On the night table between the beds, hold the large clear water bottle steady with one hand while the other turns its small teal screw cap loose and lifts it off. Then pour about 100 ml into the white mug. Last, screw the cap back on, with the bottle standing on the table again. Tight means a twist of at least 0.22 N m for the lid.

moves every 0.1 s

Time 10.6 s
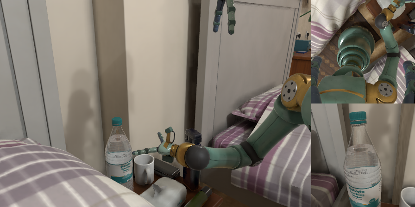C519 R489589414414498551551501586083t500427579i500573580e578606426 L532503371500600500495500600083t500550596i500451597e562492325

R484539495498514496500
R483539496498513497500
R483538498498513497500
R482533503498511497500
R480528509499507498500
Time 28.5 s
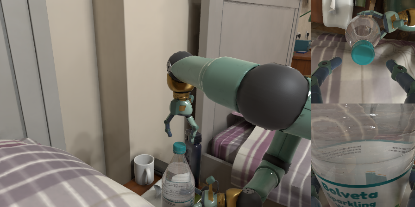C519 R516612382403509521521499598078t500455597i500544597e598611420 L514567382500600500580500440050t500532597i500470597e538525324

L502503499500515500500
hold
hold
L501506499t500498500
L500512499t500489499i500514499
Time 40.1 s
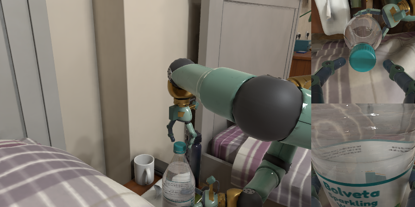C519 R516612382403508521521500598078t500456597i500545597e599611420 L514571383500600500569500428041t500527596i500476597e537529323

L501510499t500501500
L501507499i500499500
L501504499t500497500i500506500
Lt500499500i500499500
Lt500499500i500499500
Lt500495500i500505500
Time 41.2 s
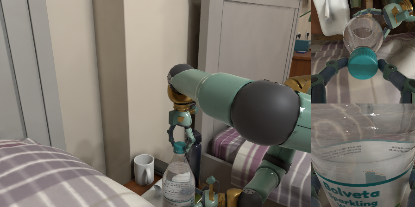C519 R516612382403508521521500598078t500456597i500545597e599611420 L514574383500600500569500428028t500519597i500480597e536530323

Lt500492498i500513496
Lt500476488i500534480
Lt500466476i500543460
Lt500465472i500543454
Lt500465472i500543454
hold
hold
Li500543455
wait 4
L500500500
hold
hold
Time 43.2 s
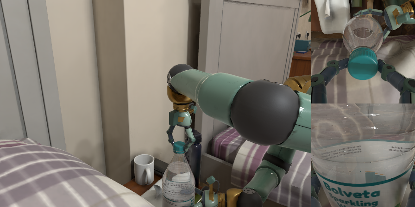C519 R516612382403508521521500598078t500456597i500545597e599611421 L514574383500600500574500433024t500518596i500483596e536530323

L501499499500492500500
L501499500501492501500
L501500499501491501500e501494502
L500500498500492500500
L500500499500495500500
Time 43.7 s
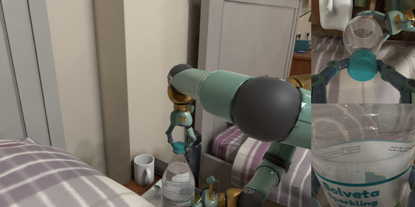C519 R516612382403508521521499598078t500456597i500545597e599611421 L514574383500600500583500444024t500517595i500483595e537529323

hold
hold
L500499499500496500500
L500499499500494500500
L501500498500493500500
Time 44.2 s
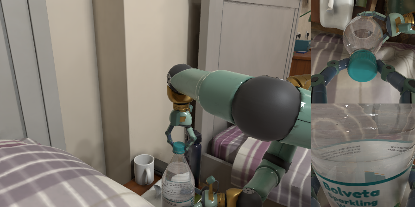C519 R516612382403508521521499598078t500456597i500545597e599611421 L514574383500600500586500448023t500517595i500483595e537529324

L501500498500493501500
L500499499500495501500
hold
hold
hold
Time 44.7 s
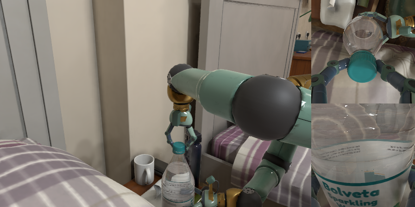C519 R516612382402508521521499598078t500455596i500544597e599611421 L514574383500600500589500454023t500517595i500483595e537529324

hold
hold
hold
hold
hold
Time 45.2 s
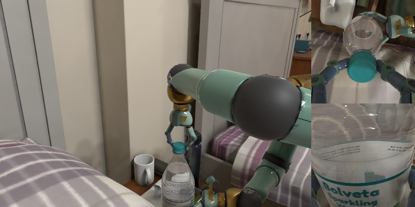C519 R516612382402508521521499598078t500455596i500544597e599611421 L514574383500600500589500454023t500517595i500483595e537529324

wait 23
Rt500550490i500435476
hold
hold
hold
hold
hold
hold
hold
hold
hold
hold
hold
hold
L501500498500497500500
L500500498500494500500
L500500498500493500500
L500500498500493500500
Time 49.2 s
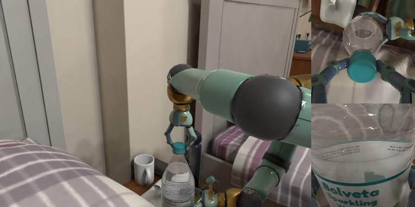C519 R516612382402508521521499598078t500455596i500544597e599611421 L514574383500600500591500460023t500517595i500483595e537528324

hold
hold
hold
hold
hold
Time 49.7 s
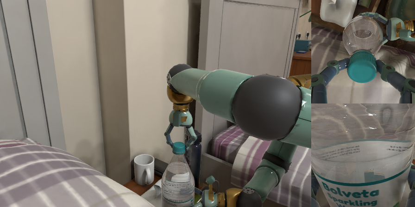C519 R516612382402508520520499598078t500455596i500544597e599611421 L514574383500600500592500461023t500517595i500483595e537528324

hold
hold
Rt500551489i500436477
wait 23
Rt500552489i500437478
hold
hold
hold
hold
hold
hold
hold
hold
hold
hold
hold
L500500498500495500500
L500500498500492500500
L500500498500491500500
L500500498500491500500
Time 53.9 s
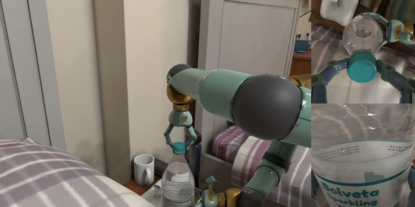C519 R516612382402508520520499598078t500455596i500544597e599611421 L514574383500600500595500469023t500517595i500483595e537528323

hold
L501500498500497501500i500543457
hold
hold
hold
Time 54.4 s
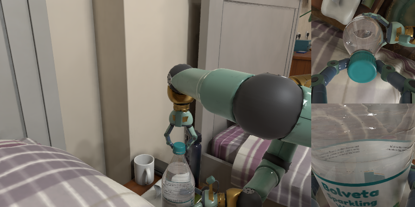C519 R516612382402508520520499598078t500455596i500544597e599611421 L514574383500600500596501473023t500517595i500483595e537528323

hold
Rt500553489i500438479 L500500499500495500500
L500500499500490500500
L500500498500488500500
L500500498500489500500
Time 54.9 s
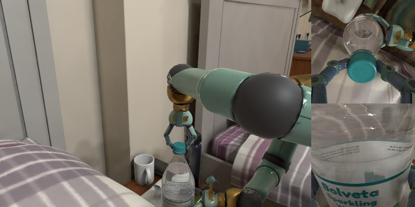C519 R516612382402508520520499598078t500455596i500544597e599611421 L514574383500600500599500484023t500517595i500483595e537528323

L500500498500493500500
R501502500499501500500
hold
R502501500
hold
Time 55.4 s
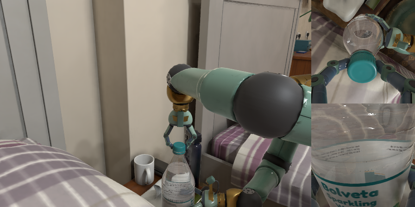C519 R516612382403508521521499598078t500455596i500544597e599611420 L514574383500600501599500490023t500517595i500483595e537528324

hold
hold
hold
L501501499
hold
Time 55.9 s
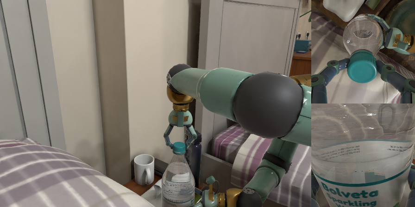C519 R516612382403508521521499598078t500455596i500544597e599611420 L514574383500600501599500490023t500516594i500483595e537528324

hold
hold
Lt500467476i500543459
Lt500481492i500529485
Lt500501500i500500501
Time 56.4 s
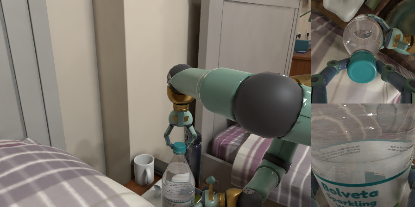C519 R516612382403508521521499598078t500455596i500544597e599611420 L514574383500600501599500490023t500517594i500483596e537528324

Lt500502500i500498500
Lt500503500i500496500
Lt500505500i500493500
Lt500506501i500493501
Lt500506501
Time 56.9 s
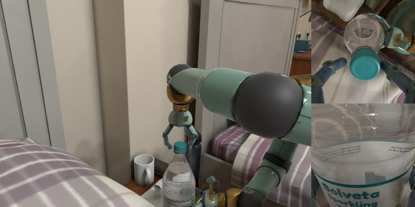C519 R516612382403509521521500598078t500456596i500545597e599611420 L514574383500600500599500490038t500524595i500476596e537528324

Lt500503501
L501500499500505500500t500500501
L501499498500513500500
L501500498500517500500
L501501498500518500500
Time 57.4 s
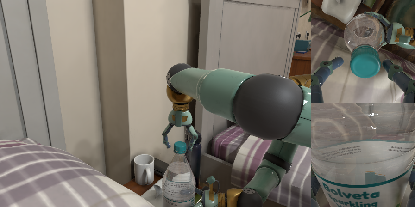C519 R516612382403509521521500598078t500456596i500545597e599611420 L514574382500600500597500474042t500527597i500474597e537528323

L501500498500518500500
L502500498500518500500
Ri500438480 L502500499500513500500
L501500499
L501501499500501501500
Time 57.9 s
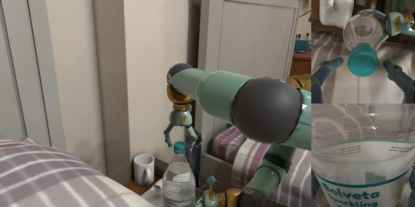C519 R516612382403509521521500598078t500456596i500545597e599611420 L514573382500600500587500450042t500526597i500474597e536529323

hold
L501500499500500500500
hold
L501501499
hold
hold
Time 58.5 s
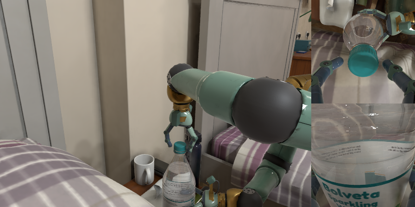C519 R516612382403509521521500598078t500456596i500545597e599611420 L514574382500600500587500450042t500526597i500474597e536529323

L502501500
L503501501
hold
hold
Lt500495500i500505500
hold
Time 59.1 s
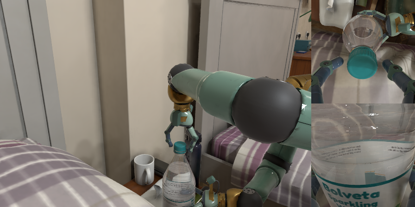C519 R516612382403508521521500598078t500456596i500545597e599611420 L515574382500600500587500450040t500525597i500474597e537529323

Lt500495500i500505500
Lt500494500i500505500
Lt500494500i500505500
Lt500494500i500506500
Lt500493498i500511497
Lt500482492i500527488
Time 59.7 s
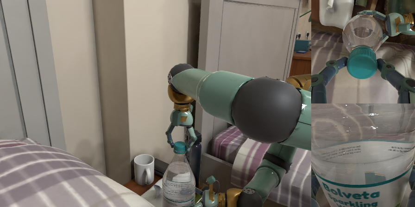C519 R516612382403508521521500598078t500456596i500545597e599611420 L515574382500600500587500450028t500518597i500480597e537529323

Lt500472484i500538475
Lt500471482i500539472
L501500499500498500500t500471482i500539472
L501500499500489500500t500472483
L501500500500478500500
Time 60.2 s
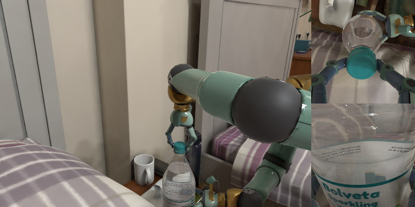C519 R516612382403509521521500598078t500456596i500545597e599611420 L515574382500600500590500457024t500516596i500481597e537529323

L501499500500467500500
L501499499501458500500
L501500499501452501500e503490501
L501500499500449500500
L501499499500449500500
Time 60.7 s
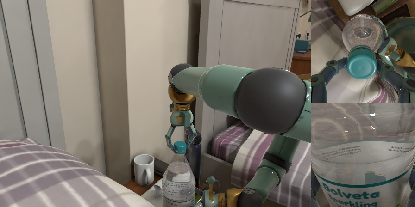C519 R516612382403508521521500598078t500456596i500545597e599611420 L515574383500600500594500535024t500516596i500481597e538526324

L500499499500449500500
Rt500553488i500439481 L501500499500448500500e505488504
L501500498500448500500
L501499498500448500500
L500499499500448500500
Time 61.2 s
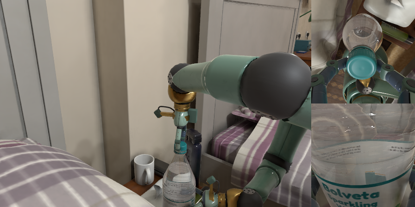C519 R516612382403508521521500598078t500456596i500545597e599611420 L515574383500600500523500597024t500516596i500481597e539521325

L501500499500448500500
L501500499500449500500
L501499498500449500500
L501499498500448500500e507488505
L501500499500448501500
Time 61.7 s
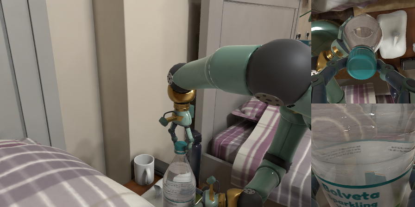C519 R516612382403508521521500598078t500456596i500545597e599611420 L515573382500600500431500572024t500516596i500481597e542517327

L501499499500448501500
L502499499500448500500
L502499499501449500500
L501499499501449500500
L501499499500448500500e505494505
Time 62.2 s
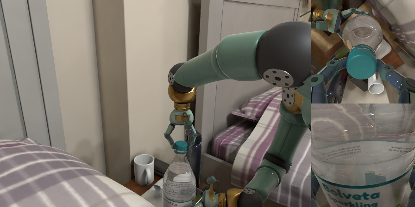C519 R516612382403508521521500598078t500456596i500545597e599611420 L515573382500600500402500482024t500516596i500481597e545512330

L501498500500448500500e502498502
L501498499500449500500
R500501499 L502498499500449500500e501498501
L502500499500452500500
L501501499501470500500
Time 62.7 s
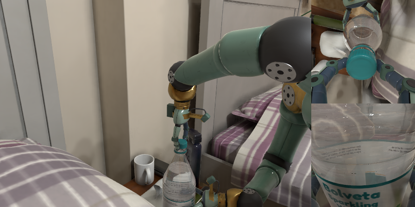C519 R516612382403508521521500598078t500456596i500545597e599611420 L515572382500600500459500409024t500516596i500481597e546510331

L501501500500490500500
L501501499500498500500
hold
hold
hold
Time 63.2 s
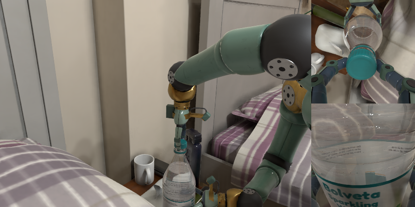C519 R516613382403508521521500598078t500456596i500545596e599611420 L515572382500600500467500405024t500516596i500481596e546510331

hold
hold
L502501499
hold
hold
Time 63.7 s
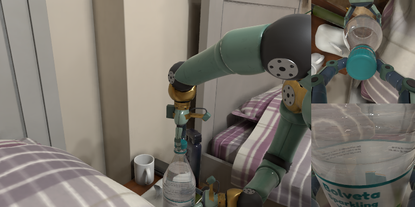C519 R516613382403508521521500598078t500456596i500545596e599611420 L515572382500600500467500405024t500516596i500481596e547510331

hold
hold
hold
hold
hold
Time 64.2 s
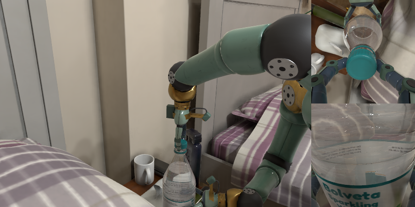C519 R516613382403508521521500598078t500456596i500545596e599611420 L515572382500600500467500406024t500516596i500481596e547510331

hold
hold
hold
hold
hold
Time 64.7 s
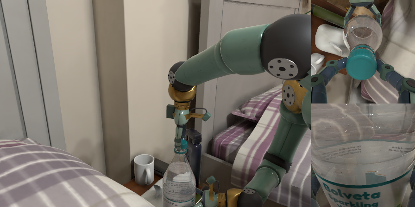C519 R516613382403508521521500598078t500456596i500545596e599611420 L515572382500600500467500406024t500516596i500481596e547510331

hold
hold
hold
hold
hold
